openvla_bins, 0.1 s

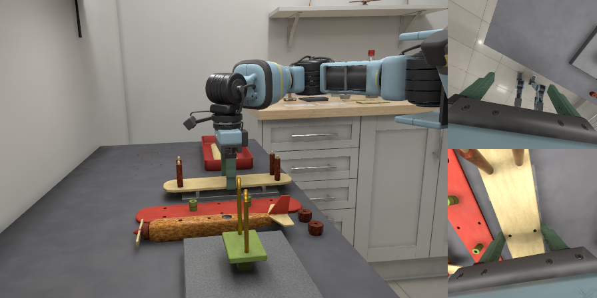R 10 69 830, 2 97 22, -13 -22 97, 74. L 222 38 190, 3 97 23, -36 -20 91, 110. Base. Camera 288, -3 -97 -22

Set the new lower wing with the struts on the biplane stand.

128 128 128 128 128 128 157 128 128 128 128 128 128 255 128 128 128
